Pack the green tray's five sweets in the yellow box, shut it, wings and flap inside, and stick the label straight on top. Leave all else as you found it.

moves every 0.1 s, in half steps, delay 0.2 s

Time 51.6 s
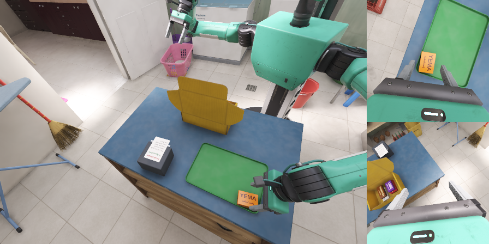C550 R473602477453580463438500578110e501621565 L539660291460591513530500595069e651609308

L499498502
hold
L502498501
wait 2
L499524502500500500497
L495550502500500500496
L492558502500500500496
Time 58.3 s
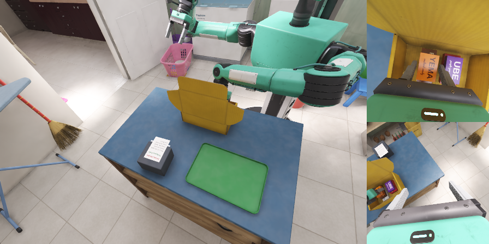C550 R473602477453580462438500578110e500621565 L519664392480591463412500547059e588587344

R485508457507470504500 L515418506500520500500
R482510451506468506494 L522410498500526500500
R481512448508466507500 L525416491499532502500
R482512451509466505494 L529428484499536502497
R480510450507466504500 L531442481500536500500
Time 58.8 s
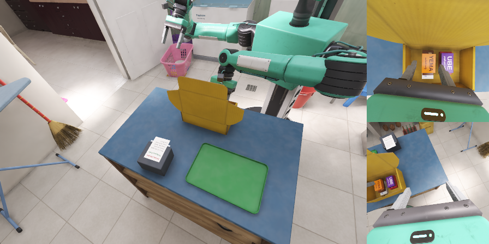C550 R469605466461581456421494561095e497622559 L522645392473591467421500562059e595577342

R480510450506466506495 L532452479500536500500
R482512451508468507500 L533460477501536503500
R481512452509468505494 L534464476501534503497
R482510451507466504500 L535466474500534500500
R482512451507466504494 L535466474500536500500
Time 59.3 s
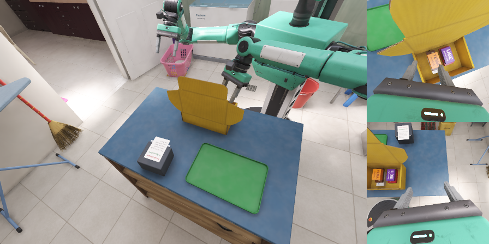C550 R463608454471583451407488534084e491626547 L530632388463590477445499583056e612574331

R481512452506466506500 L534466476499536502500
R481512452508466507495 L533466475499536502500e562512471
R481510452508466507500 L533468475500536500500
R481512452507468504494 L531470474500536500496
R481512452507468504500 L526472471500536500500
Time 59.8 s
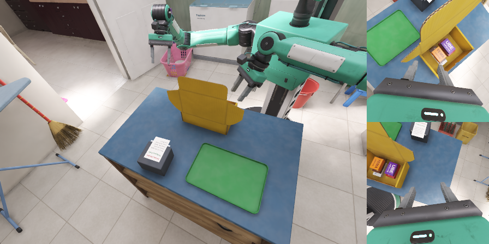C550 R456613439486586450402482497067e486628533 L539622380456590492480499598053e630577321

R481512452508466507495e490490448 L519472470499536502500
R483512453508466507500e491482451 L515474469499536502500
R483512453507466504494 L509478468500536500500
R480512454507466504500 L499480465500536500500
R480512454506468506496e495472451 L491482463499536502497
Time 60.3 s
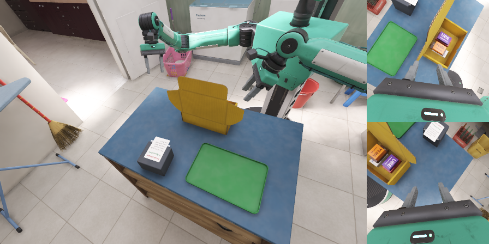C550 R450617426498589454409480464050e482625519 L545614371455589508515499599049e643584315

R483510461506472506500e497470460 L480488461499536502500
R487506470504476505500 L466490458499536502500
R494504483503486502500 L447498452499534502500
R498500495 L431506447499532502500
L421512449499530502500e431516512
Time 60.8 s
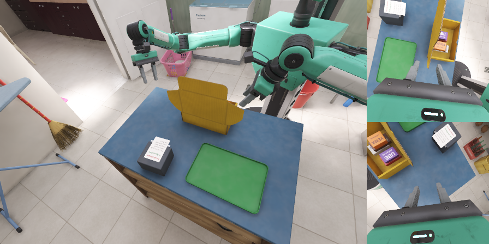C550 R445620416507591459422479441046e481620506 L540611361459589521545499589046e643590313

L417514451499530502500
L416514450499528502500
L417514451499526502500
L430512458499522502500
L445508467499518502500
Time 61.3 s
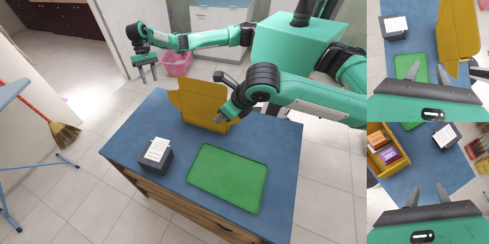C550 R445620415507591460423480439046e481619505 L517615347467588533569499572046e624595317

L471504482499510502500
hold
hold
hold
L502498501
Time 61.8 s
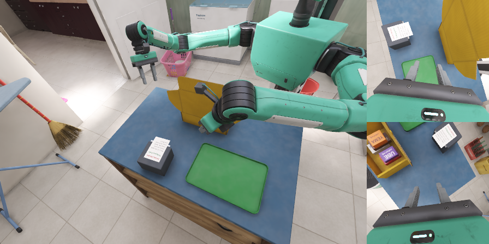C550 R445620415507591460423480439046e481619505 L505617339471588537578499562046e610597323

hold
L501498503
R502498501
hold
hold
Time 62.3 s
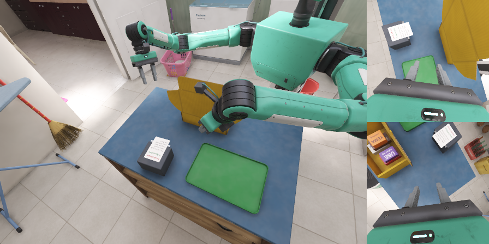C550 R445620415507591460423480439046e481619505 L505617339471588537578500562046e610597323

hold
B498497502
B494490510
L503496504 B488480522
B481469532
B476460541
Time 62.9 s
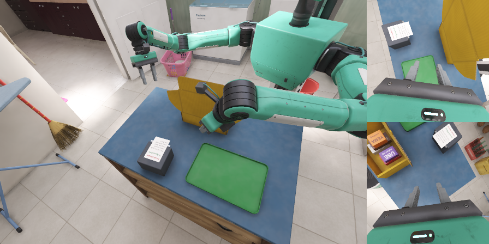C550 R445620414508592461424480438046e480619505 L506617339470588537577500563046e612597325

B472454548
R499500502 B470450553
B469447555
B470447555
B471450553
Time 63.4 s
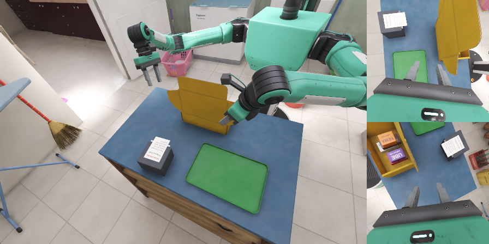C550 R452620410514591462435480427046e472619505 L525617347465588531566500575046e631597349

B473454548
B477461541
B482470532
B488480521
B494490510
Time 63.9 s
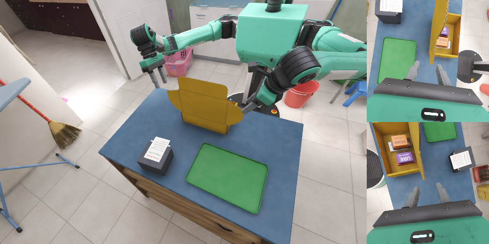C550 R460620407521591465449480416046e462619503 L542617357460588524551500586046e648597381

hold
hold
hold
hold
hold
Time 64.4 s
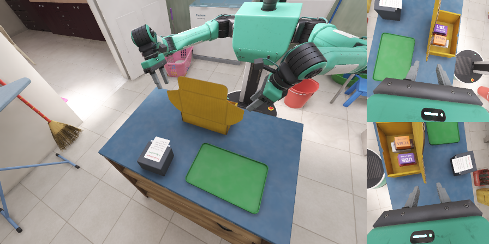C550 R462620405523592467454480414046e460619503 L547617360458588522547500588046e650597388

hold
hold
R508506498506498497497 L500514500500500500497
R512516495514498492500e510488478 L497530501500500500493
R516526493519496490500e514478471 L494548499500502500500e497512498
